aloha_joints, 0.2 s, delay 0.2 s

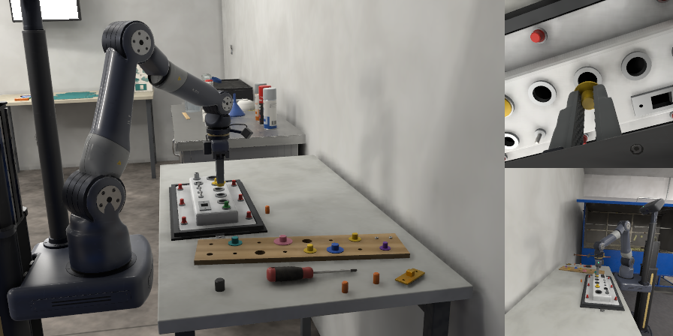R joints -40 26 90 0 64 40, 382 269 106, -1 0 -100, -1 -100 0, 13. Torso joints 461. Base. Camera 237 -1196 531, 16 95 -26, 99 -17 -3
[-0.693, 0.453, 1.579, 0.005, 1.118, 0.705, 0.12, 0.461, 0.000, 0.000, 0.000]

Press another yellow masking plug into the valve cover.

[-0.695, 0.462, 1.581, 0.009, 1.104, 0.705, 0.00, 0.461, 0.000, 0.000, 0.000]
